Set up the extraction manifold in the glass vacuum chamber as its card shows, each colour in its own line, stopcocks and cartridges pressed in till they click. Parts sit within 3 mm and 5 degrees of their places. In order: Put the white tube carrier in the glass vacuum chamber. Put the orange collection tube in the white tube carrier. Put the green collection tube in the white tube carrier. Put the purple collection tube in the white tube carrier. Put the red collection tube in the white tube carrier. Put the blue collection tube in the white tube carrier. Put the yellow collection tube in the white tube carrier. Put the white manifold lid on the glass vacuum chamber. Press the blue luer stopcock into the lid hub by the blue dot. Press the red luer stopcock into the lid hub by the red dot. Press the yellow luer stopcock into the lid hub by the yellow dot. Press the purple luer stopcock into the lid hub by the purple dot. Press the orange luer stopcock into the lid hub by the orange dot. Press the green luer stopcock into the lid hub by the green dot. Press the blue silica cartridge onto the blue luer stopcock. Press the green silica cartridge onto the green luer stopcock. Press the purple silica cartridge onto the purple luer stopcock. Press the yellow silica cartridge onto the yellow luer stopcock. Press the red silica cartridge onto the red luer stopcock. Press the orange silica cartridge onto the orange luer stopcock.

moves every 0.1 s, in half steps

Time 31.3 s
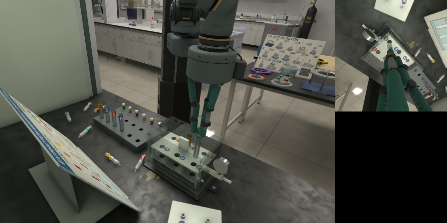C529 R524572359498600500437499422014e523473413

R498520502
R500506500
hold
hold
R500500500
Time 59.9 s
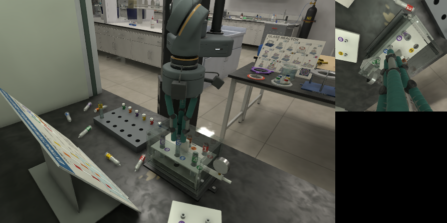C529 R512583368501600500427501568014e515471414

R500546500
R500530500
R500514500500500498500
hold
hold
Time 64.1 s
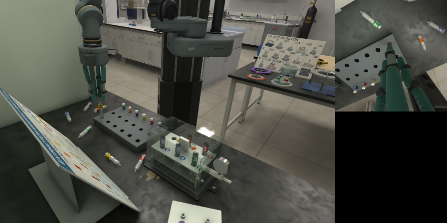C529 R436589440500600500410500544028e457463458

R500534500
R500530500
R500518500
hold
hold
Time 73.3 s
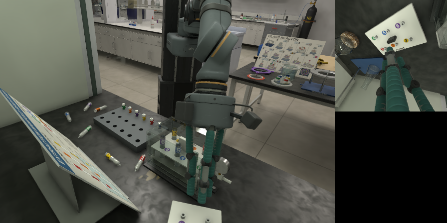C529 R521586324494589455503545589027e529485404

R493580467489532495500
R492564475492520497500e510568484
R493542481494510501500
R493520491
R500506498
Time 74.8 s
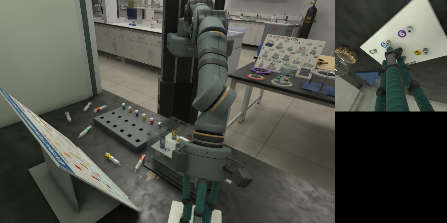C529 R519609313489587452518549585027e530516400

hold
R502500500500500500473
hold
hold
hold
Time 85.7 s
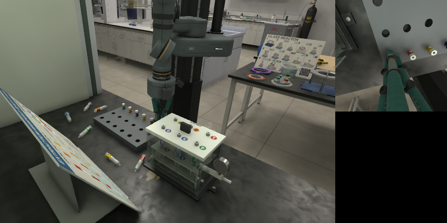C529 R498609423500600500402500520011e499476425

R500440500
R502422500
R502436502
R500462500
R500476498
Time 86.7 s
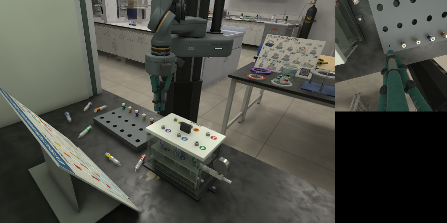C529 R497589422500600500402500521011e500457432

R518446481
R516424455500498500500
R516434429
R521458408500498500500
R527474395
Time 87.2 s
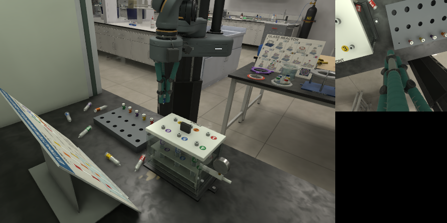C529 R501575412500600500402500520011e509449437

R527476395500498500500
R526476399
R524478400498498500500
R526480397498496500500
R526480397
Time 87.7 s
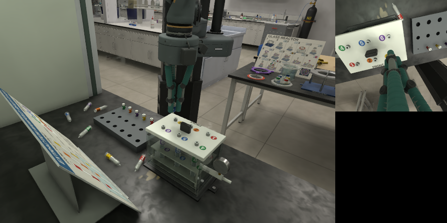C529 R508569384499600501402499518011e516456425

R521496418
R511520448
R504536473
R501536490
R500522498
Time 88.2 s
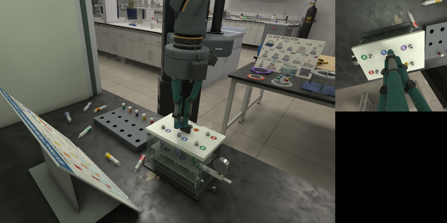C529 R512572368499600501402499517011e518465416

R500508500
hold
hold
R500502500500508500500
R500504500500518498500
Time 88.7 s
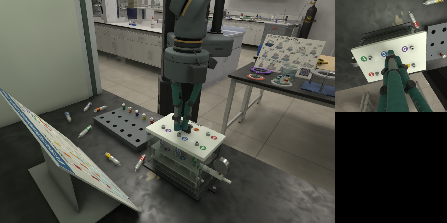C529 R512574368499600500402499518011e518466416

R500504502500528498500
R500506502500532500500
R500508500500524500500
R500512498500514500500
R500516498500508500500
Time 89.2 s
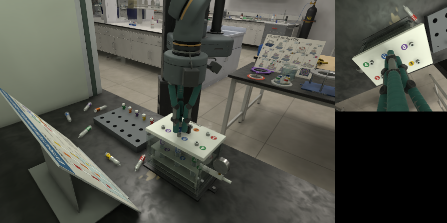C529 R512576368500600500408500540011e518467415

R500520500
R500520500
R500528500
hold
hold
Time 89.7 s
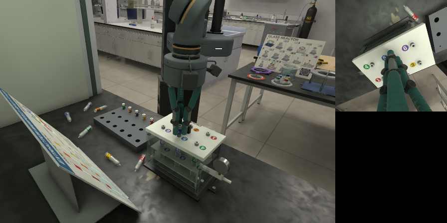C529 R512578368500600499409500542011e518468414

R500518500
R500508500
R500502500
R500498500
R500496500
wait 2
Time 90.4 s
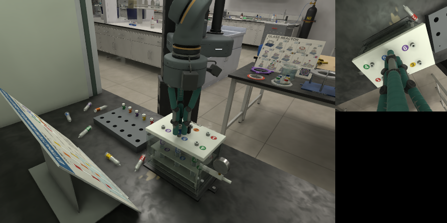C529 R512578368500600500409500542011e518467415

R500498500
R500500500500500500510
R500500502500500500506
hold
R500500500
hold
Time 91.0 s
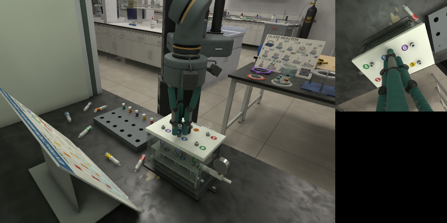C529 R512577368500600500409500542017e518467415

hold
hold
R500486500
R500470500500500500507
R500454502
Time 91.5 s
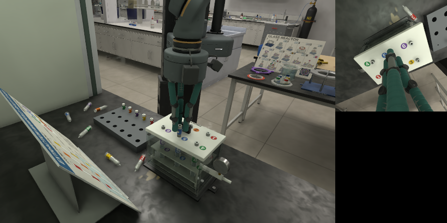C529 R512574368500600500409500542017e518466416

R497448508
R486470540500496500500
R473498577500492500500
R466516598502490500500
R464522600502490500500
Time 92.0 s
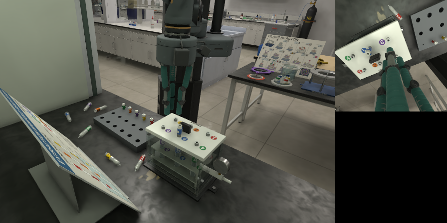C529 R506570385500600500407500536024e515456426

R464526600502490500500
R464524600502490500500
R464524600502490500500
R464524600502490500500
R464524600502490500500
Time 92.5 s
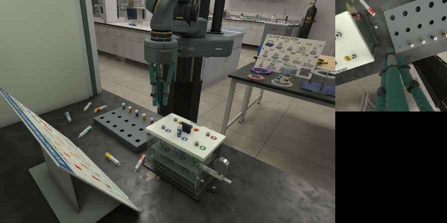C529 R497576409500600499404500528024e506450437

R467524596502490500500
R477520568
R487516536502496502500
R493516521
R493518519502498500500e476512501
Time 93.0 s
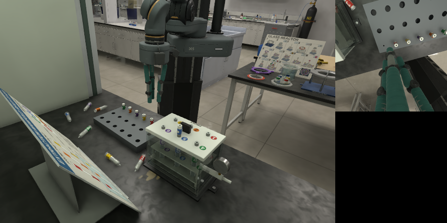C529 R492581425500600500403500522024e498450440

R491516522500498500500e471514512
R490516526e476512516
R494518525500498500500e479514505
R498544514
R499576506
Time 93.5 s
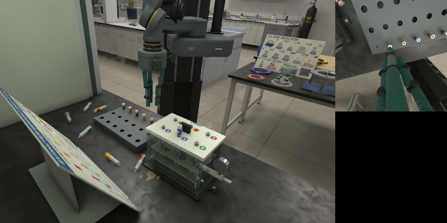C529 R490590431500600500402500521024e492455439

R498578502e485572464
R498554500e494554499
R501524504
hold
hold
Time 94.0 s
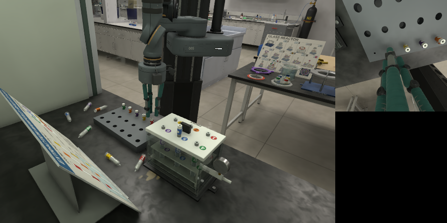C529 R490600431500600500402500521024e491467433

R500500498
R498500502
R498508502
R500520500
R500532498
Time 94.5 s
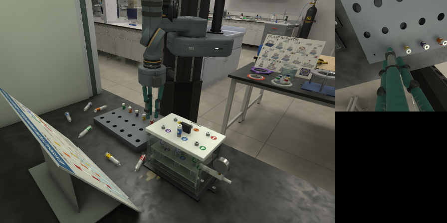C529 R490603431500600500402500521024e490469432

R500536498
R500532500
R500526500
R500516500
R500506500
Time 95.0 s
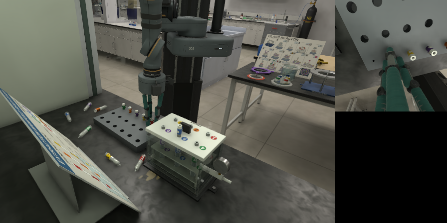C529 R490610431500600500402500521024e490477428

hold
R500500500500500500476
hold
hold
hold
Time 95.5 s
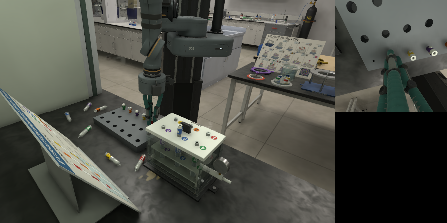C529 R490610431500600500402500521012e490477428

hold
hold
hold
hold
R500484500
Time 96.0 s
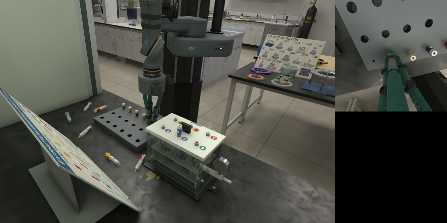C529 R490610431500600500402500521011e490477428

R500464500
R500436500
R500416500
R502422498
R505440495
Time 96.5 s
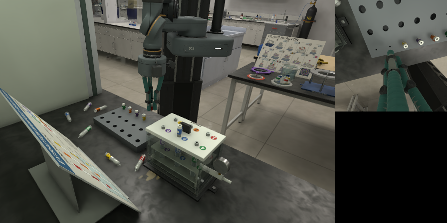C529 R490592431500600499402500521011e491461438

R505452493
R505452493e518458516
R517446477e529458522
R535438450502498500500e539466535
R551446430
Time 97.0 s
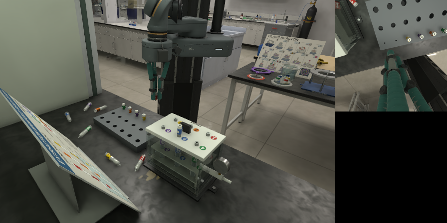C529 R495577423499600500402499520011e498450446

R561464416500498500500
R565478408
R565482408
R564482410498498498500
R564482412
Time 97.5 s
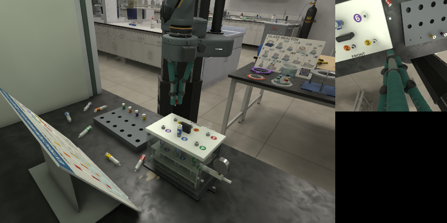C529 R512571399500600501402500519011e510451438

R564482410
R563484408498498500500
R564484410
R562484412498498500500
R550498428
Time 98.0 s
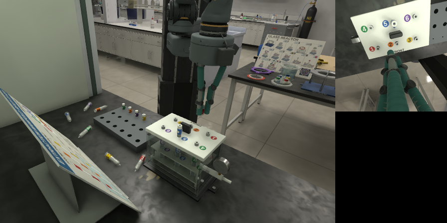C529 R529566376500600501402500517011e523458425

R535522450
R518534473
R505536489
R500524498
R498510502
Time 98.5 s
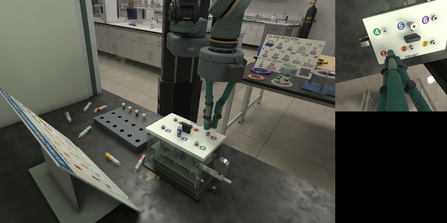C529 R533574371500600500402500517011e527465418

hold
hold
R500506498500504500500
R501510496500508500500
R502514498
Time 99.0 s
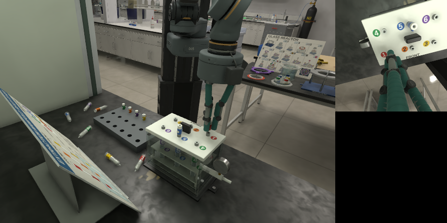C529 R533575370500600500402500521011e527466418

R502516498500504502500
R500518500
R500518500500500500500
R500520500
R500526500
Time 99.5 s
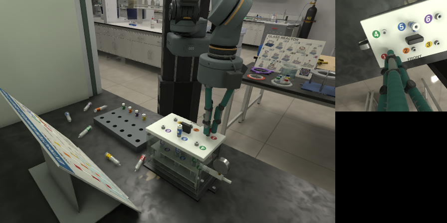C529 R533577370500600499402500522011e527467416

R500528500
R500524500
R500516500
R500506500
R500500500
R500496500
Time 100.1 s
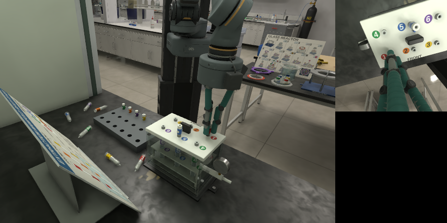C529 R533578370500600500402500522011e527467417

hold
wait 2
R500498500
R500500500500500500510
R500500500500500500509
hold
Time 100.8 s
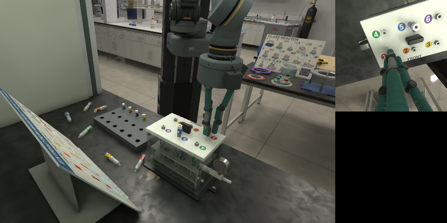C529 R533578370500600500402500522016e527467417

hold
hold
hold
R500484500
R500468500500500500503
R498452502
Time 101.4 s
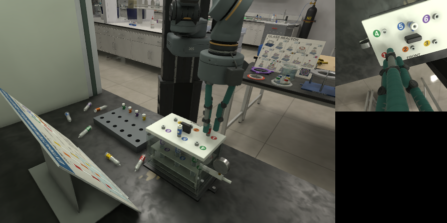C529 R533574370500600500402500522020e527465418

R494448511
R471470539
R447504568
R435522584
R434524588
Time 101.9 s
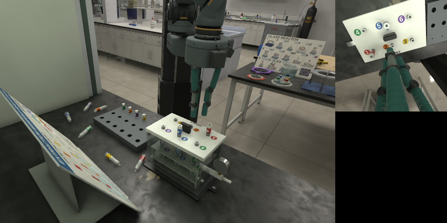C529 R525569380500600500402500522023e520457427

R436524588e449482542
R436526586502498500500e449486540
R432526587e451488535
R434526586e450490533
R436526586
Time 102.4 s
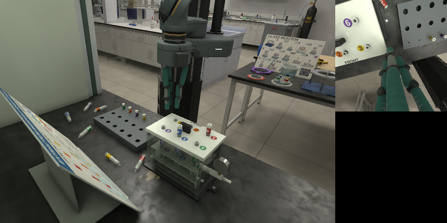C529 R506577406500600500402500521023e506452438

R436526586
R434524586
R434524586
R434526588e439510537
R439532584e439522541
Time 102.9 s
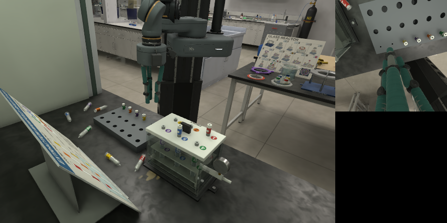C529 R488584429500600500402500521023e491453446

R456556561
R475578534
R491570509
R500548500500498500500
R500522500
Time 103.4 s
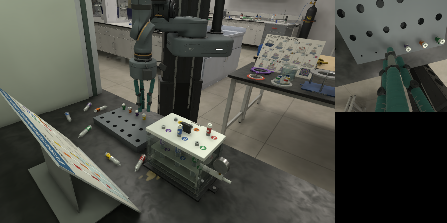C529 R481600438500600500402500520023e482466441

hold
hold
hold
R502500500
hold
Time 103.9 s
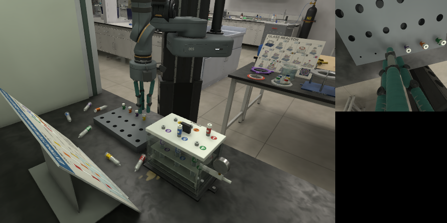C529 R481600438500600500402500520023e482467440

R500506502
R500518500500502502500
R500528500
R500534502
R500534502
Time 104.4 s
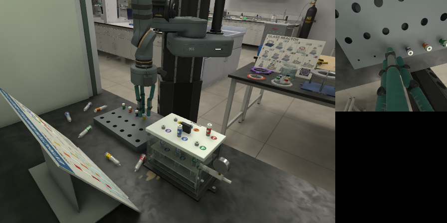C529 R481605439499600500402499521023e482472437

R500530500
R500520500
hold
hold
hold
